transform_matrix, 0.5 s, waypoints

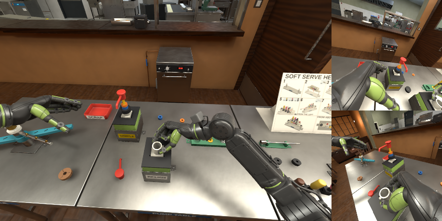R 367 94 1014, -51 58 -64, 76 65 -3, 18, tips 15 24 124, 15 69 126, 6 45 63, -10 43 56, -22 42 51. L 363 374 1115, 25 -73 -64, -95 -33 0, 96, tips 15 12 123, 21 -106 124, 4 -106 125, -13 -107 122, -28 -104 102. Base. Head 11 43. Camera 103 18 1436, 72 13 -68, 18 -98 0
right matrix: -0.397 0.763 -0.510 0.367 0.501 0.645 0.576 0.094 0.769 -0.027 -0.639 1.014; gripper: 0.018; thumb: 0.015 0.024 0.124; index: 0.015 0.069 0.126; middle: 0.006 0.045 0.063; ring: -0.010 0.043 0.056; little: -0.022 0.042 0.051
left matrix: 0.209 -0.945 0.251 0.363 -0.604 -0.327 -0.727 0.374 0.769 0.000 -0.639 1.115; gripper: 0.096; thumb: 0.015 0.012 0.123; index: 0.021 -0.106 0.124; middle: 0.004 -0.106 0.125; ring: -0.013 -0.107 0.122; little: -0.028 -0.104 0.102
base: 0.000 0.000 0.000
head: 0.184 0.746

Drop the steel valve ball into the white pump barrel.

right matrix: -0.396 0.763 -0.511 0.367 0.502 0.646 0.575 0.094 0.769 -0.028 -0.639 1.014; gripper: 0.032; thumb: 0.015 0.014 0.124; index: 0.015 0.080 0.126; middle: 0.006 0.043 0.071; ring: -0.010 0.042 0.060; little: -0.022 0.040 0.055
left matrix: 0.219 -0.940 0.261 0.363 -0.597 -0.341 -0.726 0.374 0.772 0.003 -0.636 1.115
base: 0.000 0.001 0.000
